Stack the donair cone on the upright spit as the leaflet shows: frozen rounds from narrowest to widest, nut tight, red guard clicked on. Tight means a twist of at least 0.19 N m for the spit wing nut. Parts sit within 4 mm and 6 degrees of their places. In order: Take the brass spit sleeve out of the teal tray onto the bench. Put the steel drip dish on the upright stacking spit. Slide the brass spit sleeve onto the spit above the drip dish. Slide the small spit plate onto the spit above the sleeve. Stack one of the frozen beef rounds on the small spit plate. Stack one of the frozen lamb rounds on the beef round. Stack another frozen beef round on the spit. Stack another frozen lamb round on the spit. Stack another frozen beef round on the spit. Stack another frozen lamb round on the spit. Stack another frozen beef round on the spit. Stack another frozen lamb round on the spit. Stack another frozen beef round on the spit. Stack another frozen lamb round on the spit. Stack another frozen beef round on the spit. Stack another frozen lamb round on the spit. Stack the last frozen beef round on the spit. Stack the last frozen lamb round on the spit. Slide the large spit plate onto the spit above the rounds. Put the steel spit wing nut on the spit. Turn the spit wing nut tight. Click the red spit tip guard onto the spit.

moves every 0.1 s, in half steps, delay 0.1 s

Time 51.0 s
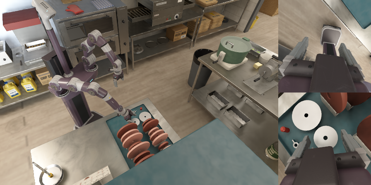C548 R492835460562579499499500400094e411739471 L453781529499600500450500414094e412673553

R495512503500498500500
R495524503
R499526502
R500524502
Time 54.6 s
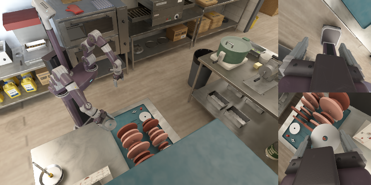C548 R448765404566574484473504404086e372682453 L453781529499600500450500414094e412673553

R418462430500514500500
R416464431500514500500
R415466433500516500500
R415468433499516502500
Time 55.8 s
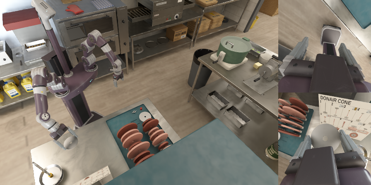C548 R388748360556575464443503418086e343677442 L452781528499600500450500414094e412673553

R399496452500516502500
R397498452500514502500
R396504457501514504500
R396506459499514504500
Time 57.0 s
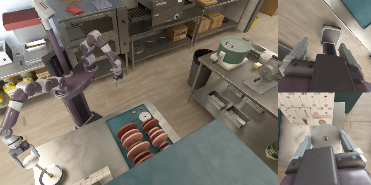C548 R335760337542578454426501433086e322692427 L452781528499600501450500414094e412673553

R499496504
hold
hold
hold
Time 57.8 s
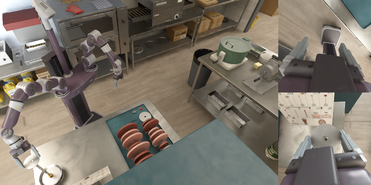C548 R336760337542578454426500433086e322692427 L452781528499600501450500414094e412673553

hold
hold
R497514505500500502500
R493534506
R495558505
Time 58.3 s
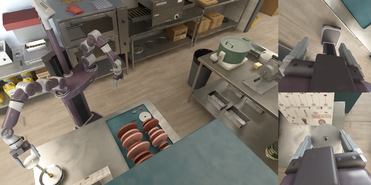C548 R335762337541579454426500433086e322692427 L452781528499600501450500414094e412673553

R499578504
R499590502
R499598504
R499600504
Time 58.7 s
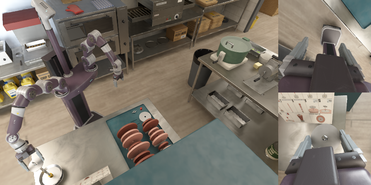C548 R335781337541579455426500433086e321702421 L452781528499600501450500414094e412673553

R501600504
R501600506
R501600506
R501600506
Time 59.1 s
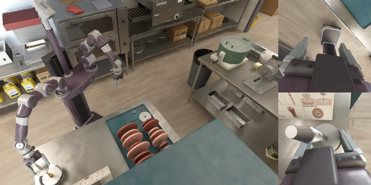C548 R335804337541579455426500433086e320716415 L452781528499600501450500414094e412673553

R501596506
R502580508
R502562508
R502550508
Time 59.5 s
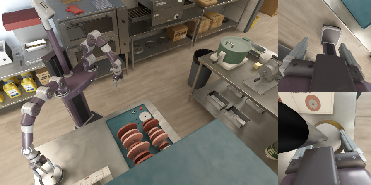C548 R335822337540579454426499433086e319728412 L452781528499600501450500414094e412673553

R502540508
R502522508
R502506508
hold
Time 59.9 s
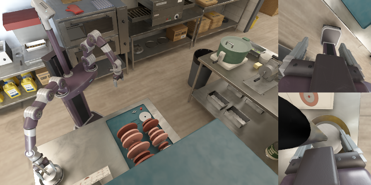C548 R335831337540579454425499433086e319736411 L452781528499600501450500414094e412673553

hold
R502498508502498500510
hold
hold
hold
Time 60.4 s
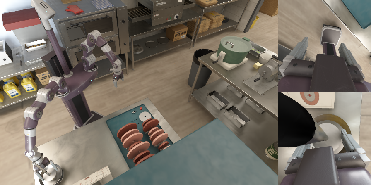C548 R335831337540579455426499433094e319736411 L452781528499600501450500414094e412673553

R496488507
R487470516
R479452524
R474438529
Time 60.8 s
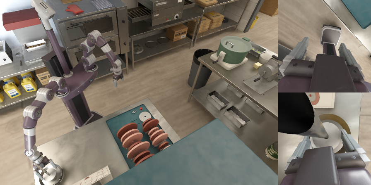C548 R334829339540579455426499433094e318733412 L452781528499600501450500414094e412673553

R472428534
R470420537
R477416531
R486410518
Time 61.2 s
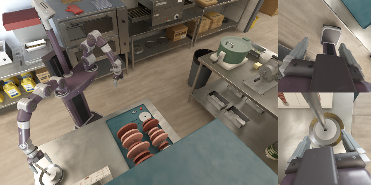C548 R328814346540579454426499433094e315717416 L452781528499600501450500414094e412673553

R494406508
R497408503
R499418502
R500434502
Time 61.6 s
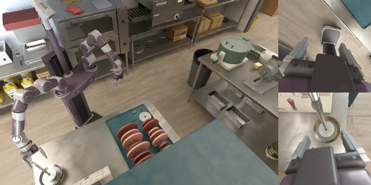C548 R326793348540579454426499433094e315699424 L452781528499600501450500414094e412673553

R500454502
hold
hold
hold
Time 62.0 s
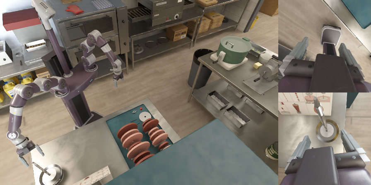C548 R326785348540579455426499433094e316696426 L452781528499600501450500414094e412673553

hold
B500501500
B502505500
B505510500
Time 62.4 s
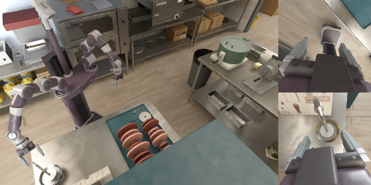C548 R326786348541579455426500433094e316696426 L453781529499600501450500414094e413673553

B508515499
B510521499
R503496503 B512526499
B514531499
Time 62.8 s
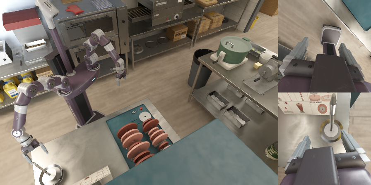C548 R334785354541579455426500433094e324696432 L461781534499600501450500414094e421673559

B516535499
B518540499
B521544499
B523548499
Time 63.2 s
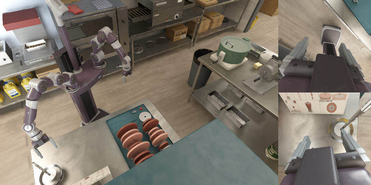C548 R348785365541579455426500433094e339696443 L476781545499600501449500414094e436673569

B524551499
B525555498
B527558498
B528560499
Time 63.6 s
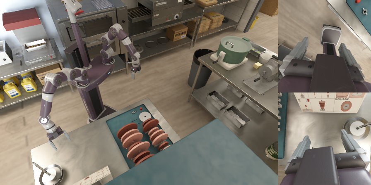C548 R369785380540579454425500433094e360696458 L498781559499600501449500414094e458673584

B529562499
B530564498
B531565498
B531566498
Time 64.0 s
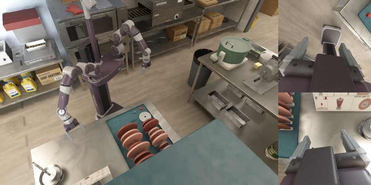C548 R391785395540579454425500434094e379696471 L520781573499600501448500414094e477673596

B531566498
B531566498
B531566498
B530565498
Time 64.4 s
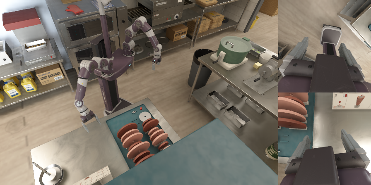C548 R420785415540579454425500434094e412696493 L551781593499600501448500415094e511673618

B529563498
B529561498
B528560498
B527557499
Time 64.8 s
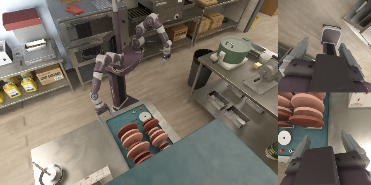C548 R444785432539579454424500435094e436697510 L576781609499600501447500415094e536673634

B525554499
B523551499
B522547498
B521543498
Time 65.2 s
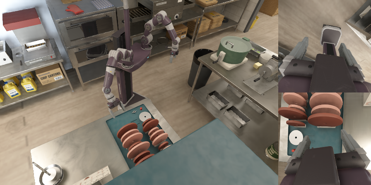C548 R462785444539579454424499435094e452697521 L594781621499600501447500415094e552673645

B518539499
B516534499
B514529499
B511525500
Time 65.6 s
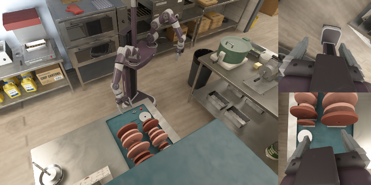C548 R478785455539579453424499435094e470697533 L611781631499600500447500415094e571673656

B509520500
B507514499
B504509499
B502504500
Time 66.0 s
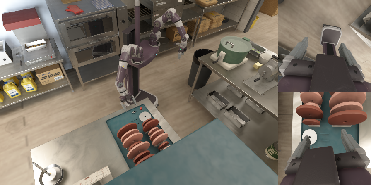C548 R484785459539579453424499435094e476697536 L617781635499600500447500415094e576673660

B505500500
B513498499
B523497499
B533495499
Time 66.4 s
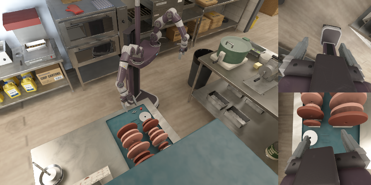C548 R486785456539579453424500436094e480697534 L620781632500600500446500416094e582673657

B541494498
B549493497
B555493497
B560492497
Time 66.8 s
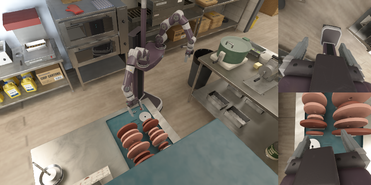C548 R502785442539579453423500436094e496697520 L637781617499600501446500416094e598673643

B563491497
B565491496
B565491496
B563491497
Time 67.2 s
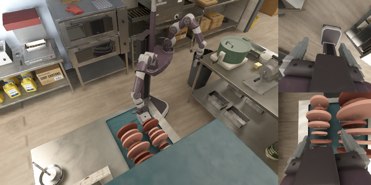C548 R519785426538579453422500437094e511696507 L656781599499600501445500416094e614673628

B560491497
B556492497
B550493497
B542495498
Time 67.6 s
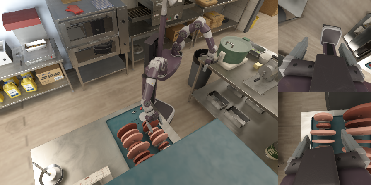C548 R539785407537580452422500438094e533696486 L677781579499600501444500417094e638673606

B533496498
B524497499
B515498499
hold
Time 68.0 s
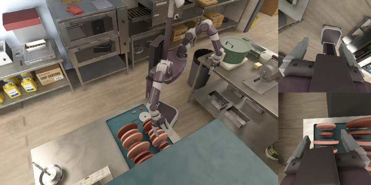C548 R547785400537580452422500438094e541696479 L686781571499600501444500417094e646673599

hold
hold
hold
hold
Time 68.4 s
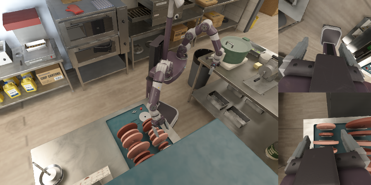C548 R546785400538579452421500438094e542696479 L685781572499600500444500417094e647673598

hold
hold
hold
R507498502492506492460
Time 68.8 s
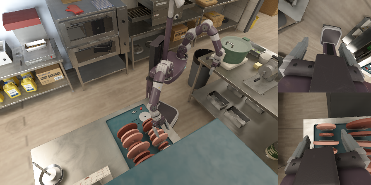C548 R546785400537579452422500438094e542696478 L685781571499600501444500417094e647673598

R515502500483512484460
R519504501480516480460
R519504501478518479472
R518504499476520477500
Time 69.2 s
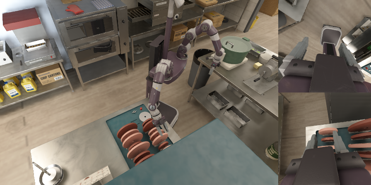C548 R550787400541567438415503447030e541697479 L685781571499600501444500417094e647673598

R518502499476520477500
R519502501476520479500
R518502499474522480500
R517504502475522482500
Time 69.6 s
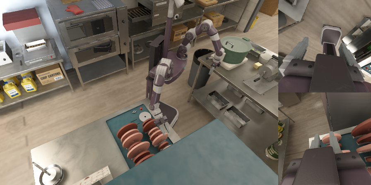C548 R554788399539547421409509460030e542702478 L685781571499600501444500417094e647673598

R517504502475524482500
R517506502475524484500
R517508504475526484500
R517508504476526486500
